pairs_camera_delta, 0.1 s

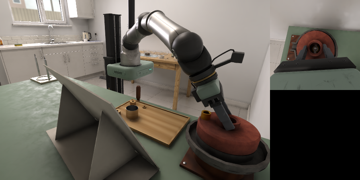R 252 79 413, 52 85 6, -44 33 -84, 55. Base. Camera 374, 0 -93 -36

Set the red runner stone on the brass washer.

position x=+0 y=-1 z=+0 grip=+19 | base forward=+0 left=+0 turn_left=+0.0
